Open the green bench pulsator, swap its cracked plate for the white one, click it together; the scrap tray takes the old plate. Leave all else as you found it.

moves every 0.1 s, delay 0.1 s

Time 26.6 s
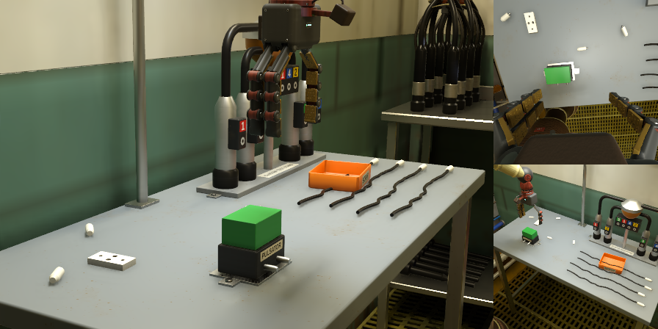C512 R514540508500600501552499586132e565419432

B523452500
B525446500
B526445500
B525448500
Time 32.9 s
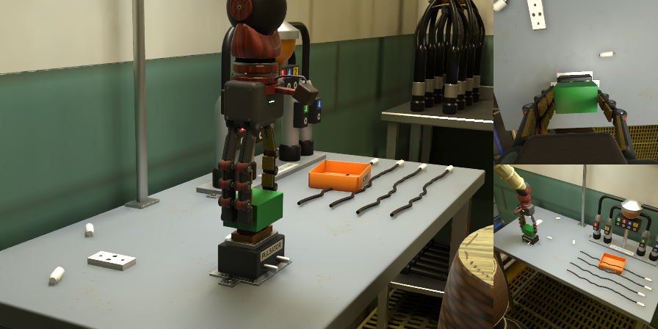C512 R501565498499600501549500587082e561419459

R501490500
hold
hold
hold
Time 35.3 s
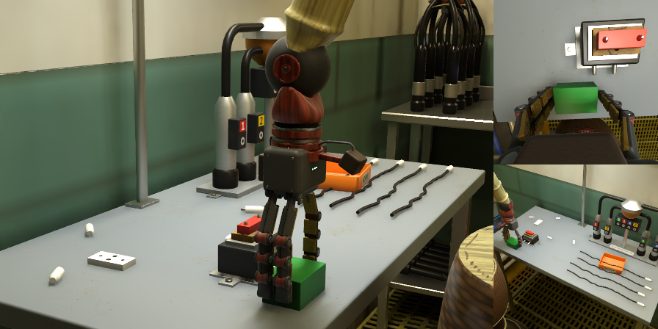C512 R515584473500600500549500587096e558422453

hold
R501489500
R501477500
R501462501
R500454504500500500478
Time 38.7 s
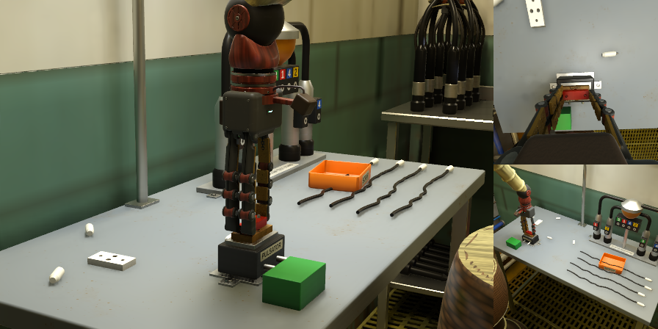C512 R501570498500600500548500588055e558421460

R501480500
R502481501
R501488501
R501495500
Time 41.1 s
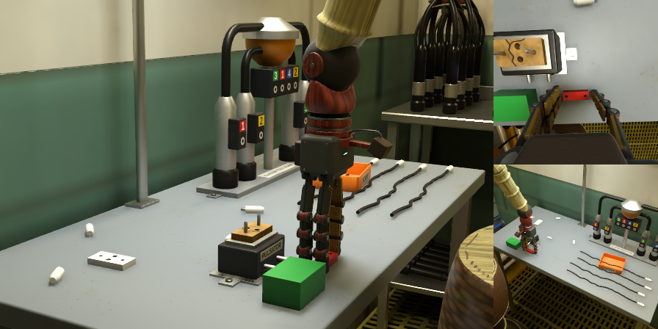C512 R529586503500600500548501588067e564424469

hold
R500491500
R500482500
R501469500
R500461499500500500513
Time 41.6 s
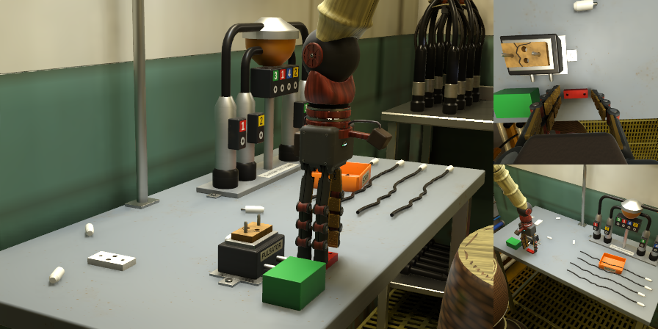C512 R528581503500600500548500588067e566423467

R493457498
R483459496
R468472494
R457486492
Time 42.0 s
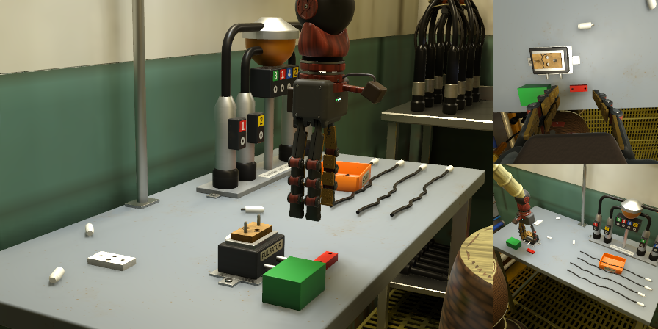C512 R523564502499600500548500588077e573416457

R454496490
R456499491
R468505492
R481510495
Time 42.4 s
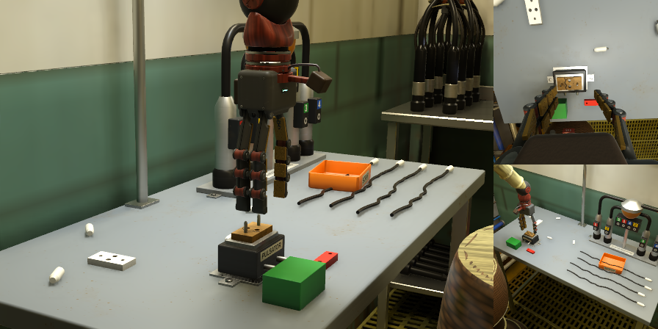C512 R504563499500600500548500588080e565417457

R493511498
R499510500
R502506500
hold
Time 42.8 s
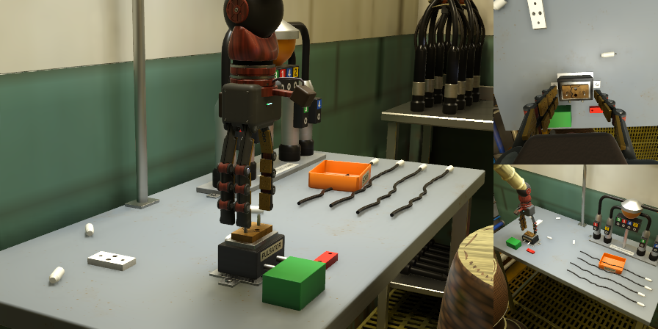C512 R501568498500600500548500588080e560420460

hold
R501498500
hold
hold
R501504500
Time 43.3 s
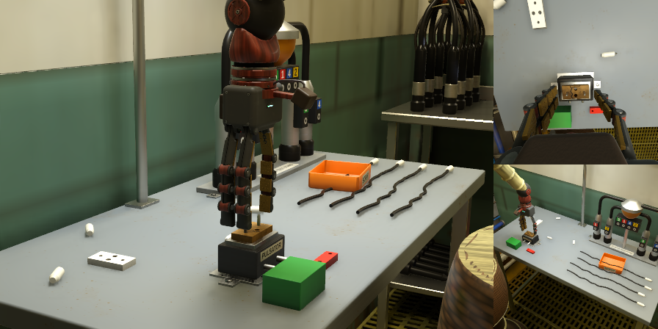C512 R501568498500600500548500588080e559420460

R501508500500500500487
R501511500
R501510500
R502506500
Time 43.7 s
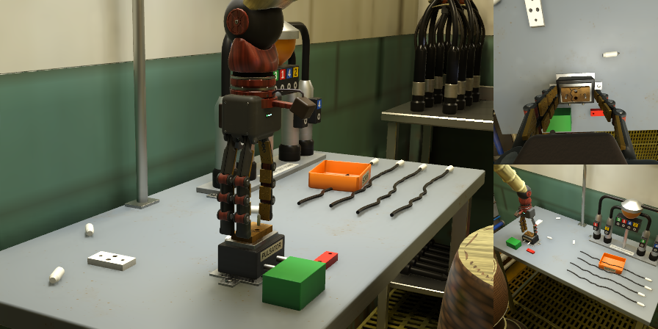C512 R501572498500600500548500588080e557422461

hold
hold
R501498500500500500488
hold
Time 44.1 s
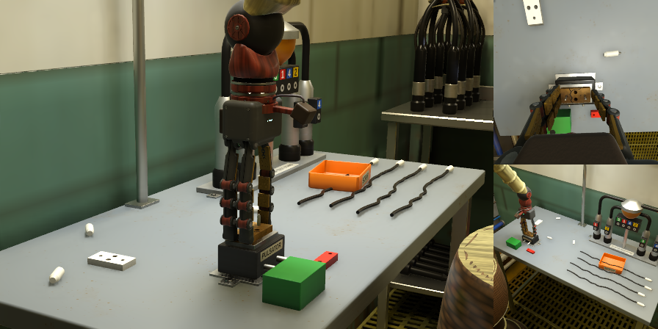C512 R501573498500600500548500588066e557423462

hold
hold
hold
hold
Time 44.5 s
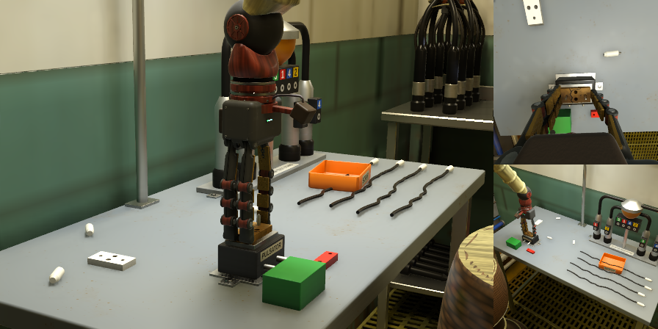C512 R501573498500600500548500588063e556423462

R501498500
R501493500
R501487500
R501482500
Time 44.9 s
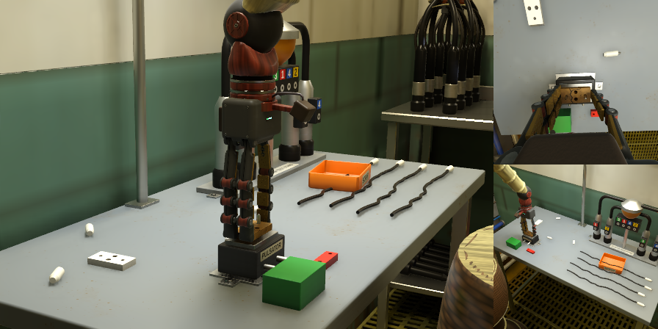C512 R501572498500600500548500588063e557422461

R501480500
R501481501
R501484501
R502490500
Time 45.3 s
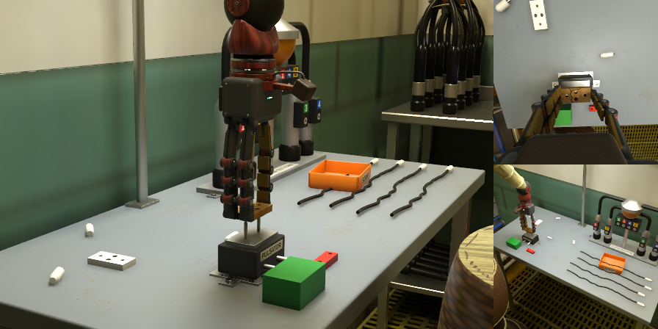C512 R501564498500600500548500588063e561419459

hold
hold
hold
hold
R504499509
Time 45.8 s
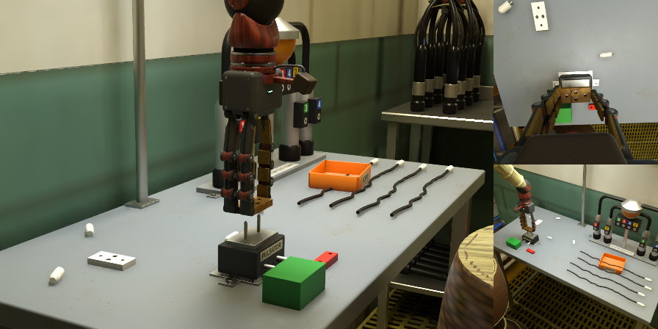C512 R501563498500600500548500588063e562419458

R508499520
R513498534500499500500
R517498544
R520498551501499500500
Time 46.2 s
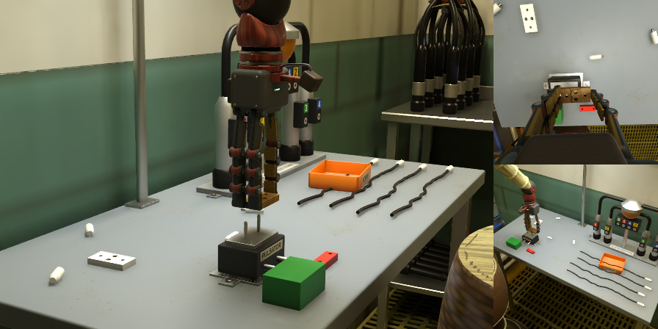C512 R505563508500600499547501588063e562419461

R521499553501498500500
R520498553
R520499553501498500500
R521499553
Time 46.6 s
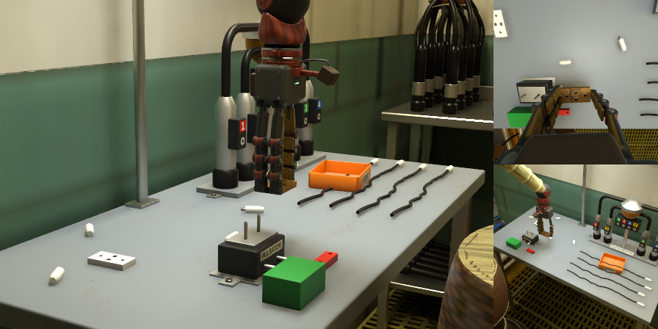C512 R513563530499600499545501589063e564422472

R521499553501499499500
R520498554501498499500
R520498553
R520498553502498500500
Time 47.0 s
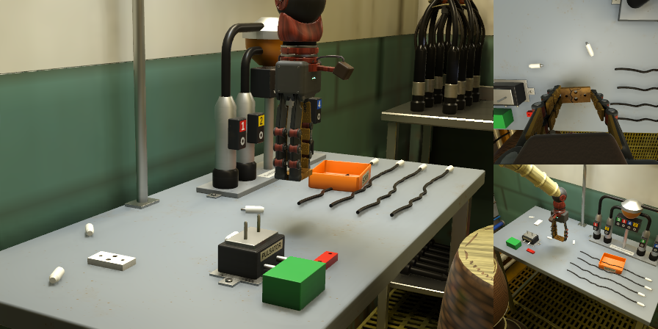C512 R522563553500600498543501590063e565426484

R520499552
R520498552501498500500
R519498552
R519498552501499500500
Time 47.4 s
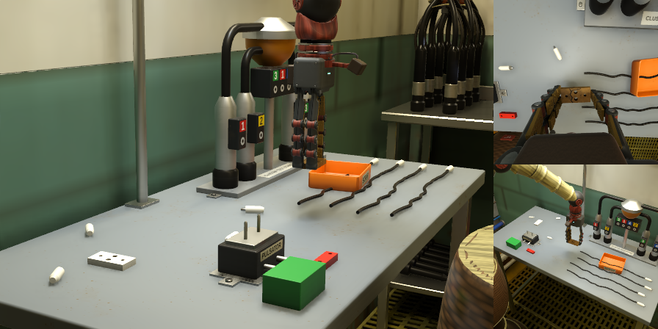C512 R531563575500600499541501591063e568433496

R520498552502498500500
R520498552
R520498552501498500500
R519499551
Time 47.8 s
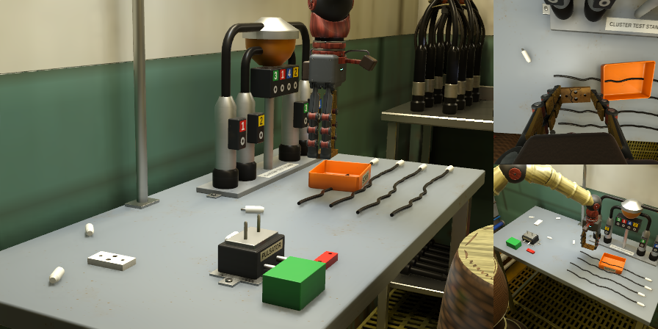C512 R539563598499600499539501592063e571442509

R519499552501499500500
R519498552502499499500
R519499550502498499500
R516504542
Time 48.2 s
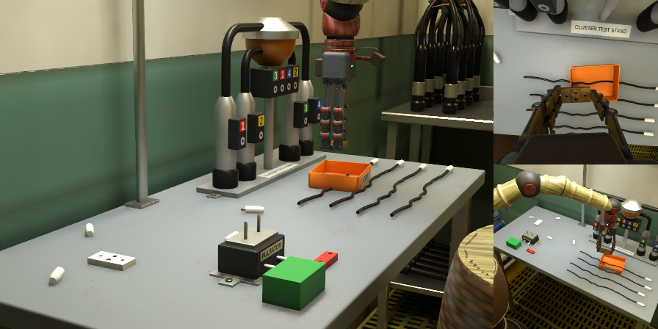C512 R548563620500600499537501593063e573456523

R513510533501499500500
R507513518
R502513505
R500507497
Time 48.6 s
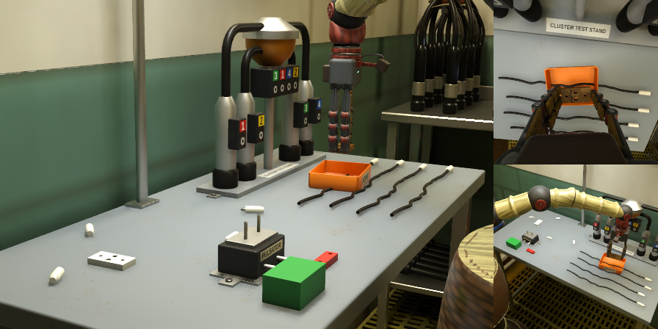C512 R552569633500600499535501594063e576471533

hold
R501498498
hold
hold
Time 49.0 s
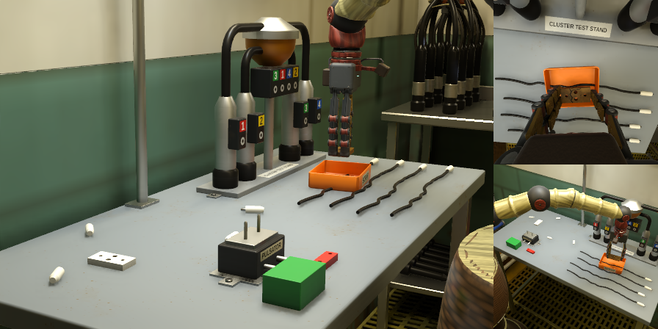C512 R552570632500600500535500594063e575471533

R500498498
R500497496
R499497495
hold
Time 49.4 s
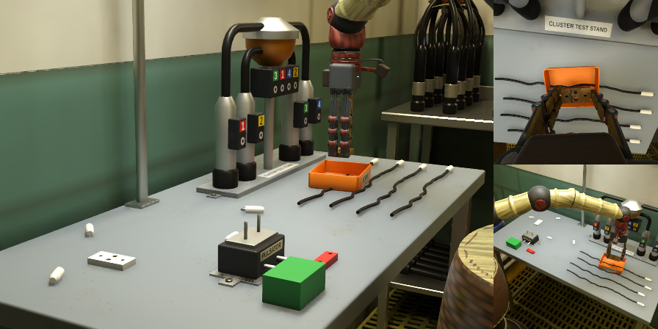C512 R552570632500600500535500594063e575471533

hold
hold
R499504496
R498511494
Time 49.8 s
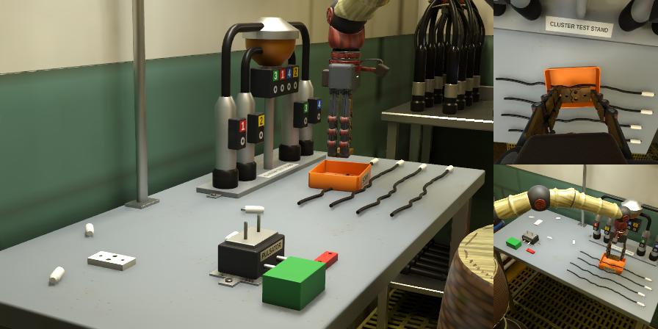C512 R552570632500600500535500594063e575471533

R497520493501500501500
R497523495
R499522496
R500516498
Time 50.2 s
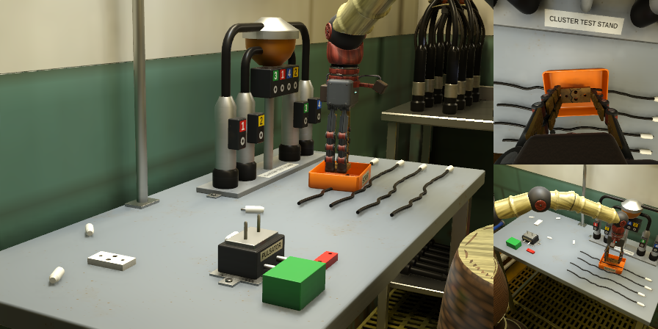C512 R551580630500600500535500594063e575472533

R501511498
R501509497500500500510
R500504498
hold
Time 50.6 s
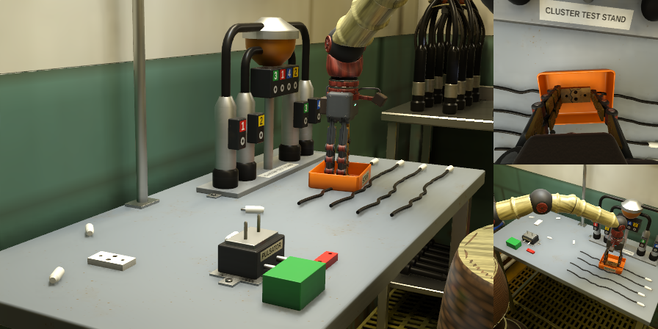C512 R551585630500600500535500594063e574475534

hold
hold
hold
R501497498
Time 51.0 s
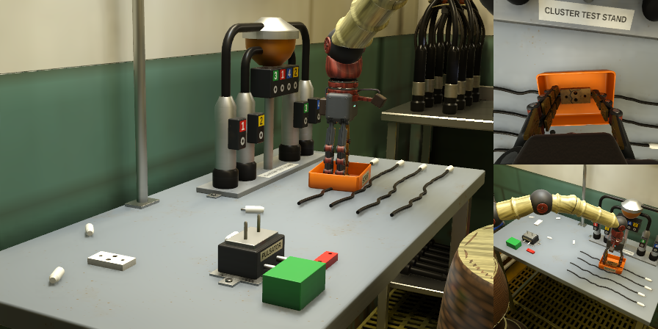C512 R551585630500600500535500594073e574476535

hold
hold
hold
R500488498
R500476498
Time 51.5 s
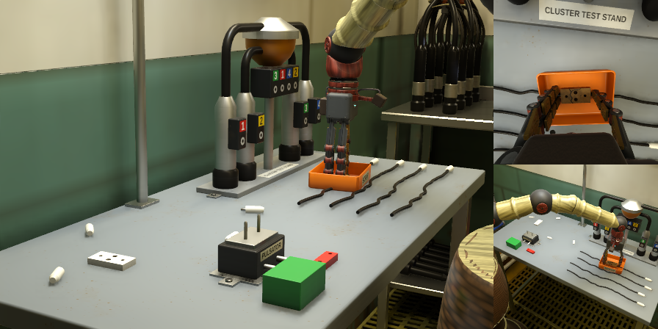C512 R551585630500600500535500594073e574476534

R500460498
R498453494500500500509
R490455484500505500500
R481466470499511500500
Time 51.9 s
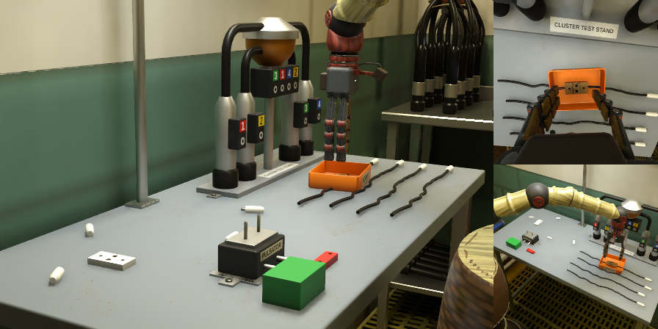C512 R550569629499600501536500593073e575468531

R473481459499515500500
R469492453500516500500
R468499450500517500500
R468498451499517500500
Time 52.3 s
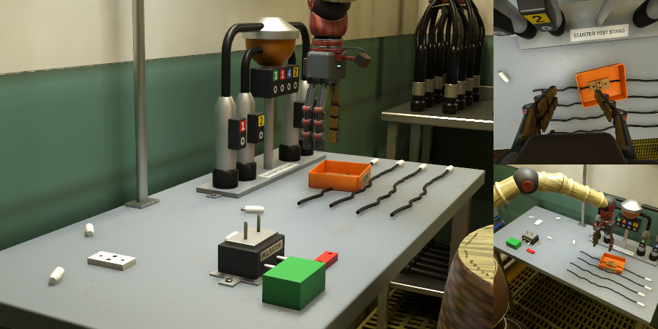C512 R538563611500600501555500583082e570454521

R469497451499517500500
R468498451499517500500
R468498451499517500500
R468497451499517500500
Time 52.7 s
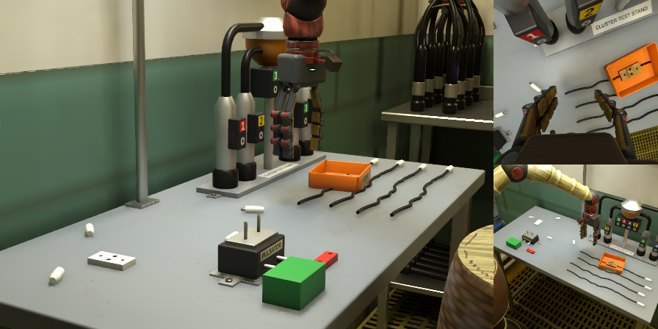C512 R524563592500600501575499567082e564444509

R468498451499517501500
R468498451499517501500
R467498452499517500500
R466497453500517500500
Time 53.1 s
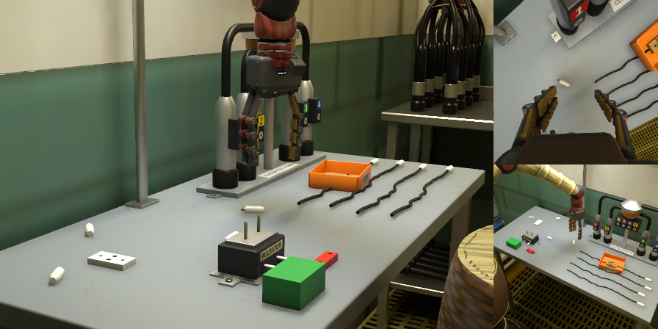C512 R510563572500600500589500546082e559438498

R465498454500517500500
R465499453499517501500
R464498454499517501500
R463498455499517501500
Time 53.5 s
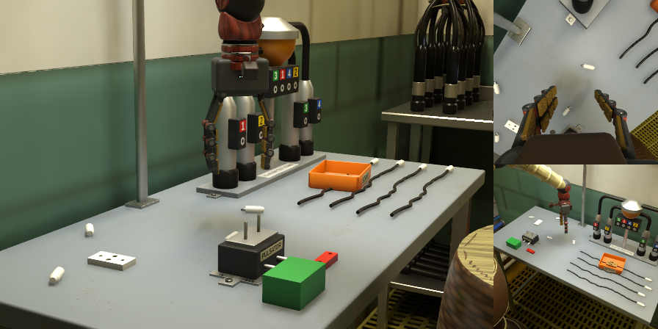C512 R494563552500600501597500522082e552434488

R462497456500517501500
R463498456499517500500
R463498455499517500500
R463499456499517501500
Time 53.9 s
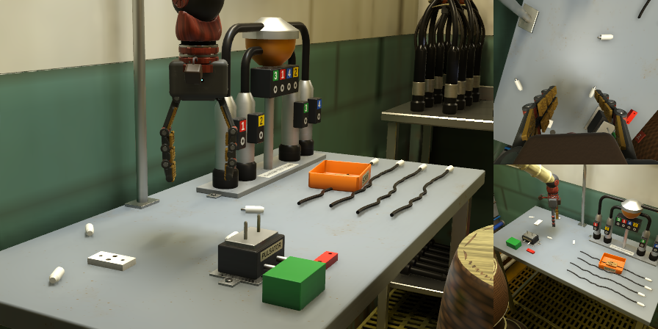C512 R478563534501600500600499497082e545434480

R463498456500517501500
R463498457500517501500
R463498456499517501500
R464501458499517501500
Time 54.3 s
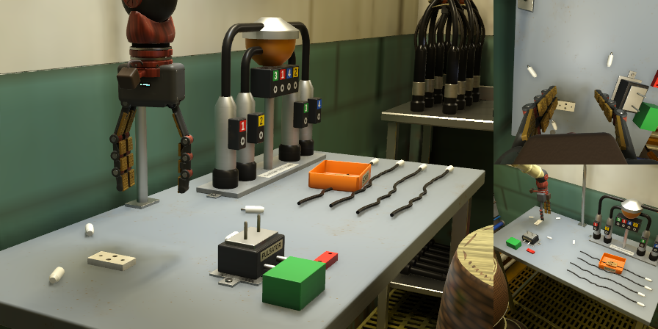C512 R461563516500600501596500472082e538435472

R469513464499515501500
R477526472499511501500
R489534485499506500500
R497532495
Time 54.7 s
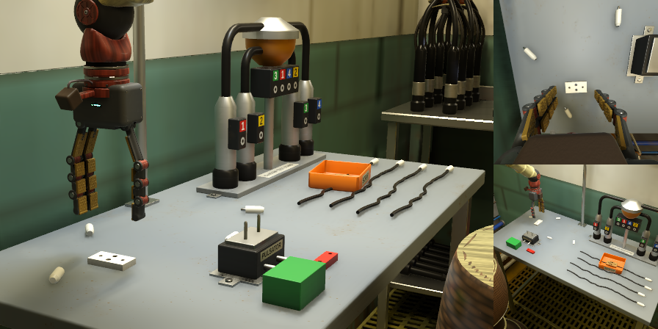C512 R449570502501600500589500455082e528440467

R502525501
R503516501
R502506500
R501500500500500501500
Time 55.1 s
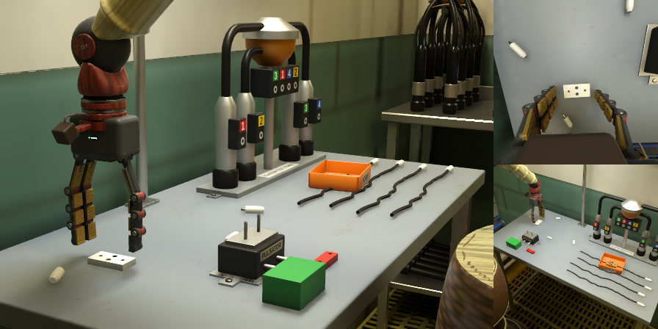C512 R448580501501600500589499454082e524445468

R501498500
hold
hold
hold
R502498502
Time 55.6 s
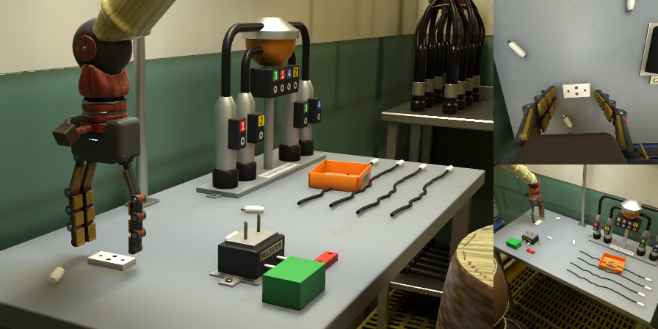C512 R448580501500600500589500454082e524446468

R502498503
hold
R502498501
hold
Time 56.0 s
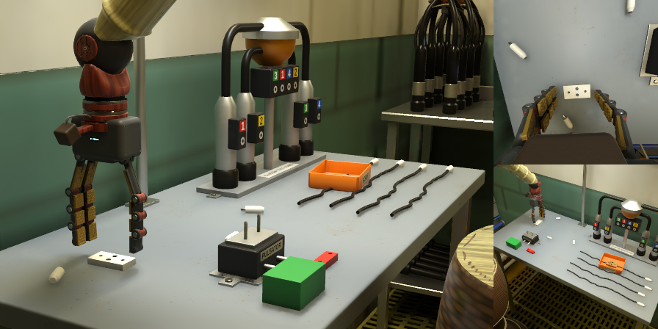C512 R449580502500600500589500454082e524446468

hold
R503503500500499500500
R504508499500498500485
R504512499
R502510500
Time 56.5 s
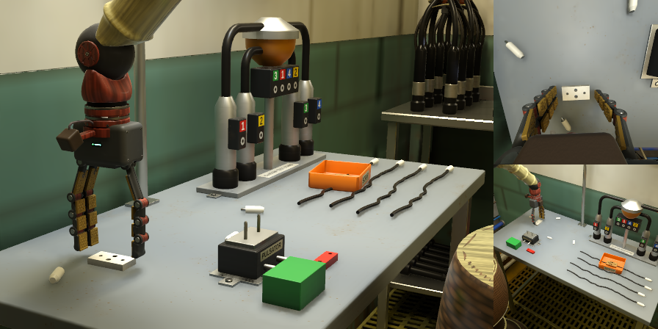C512 R449583502500600500590500455082e524446468

R502506500
hold
hold
R502498500500500501484
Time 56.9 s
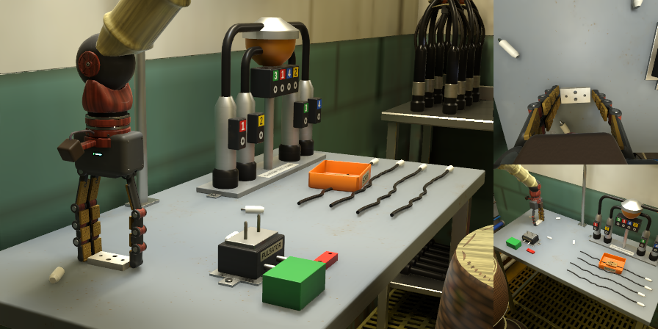C512 R449586502500600500590500455067e523448469

hold
hold
hold
hold
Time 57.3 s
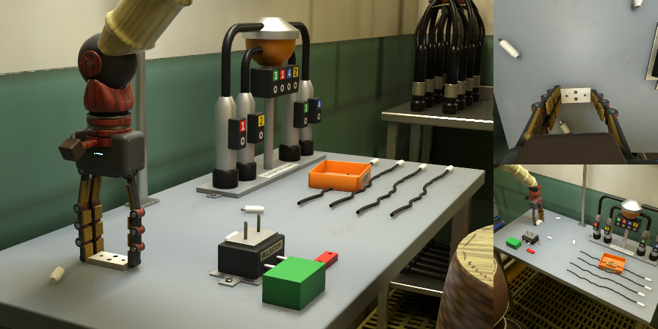C512 R450586502500600500590500456063e523448469

hold
R501497501500500500490
R501492501
R501487501
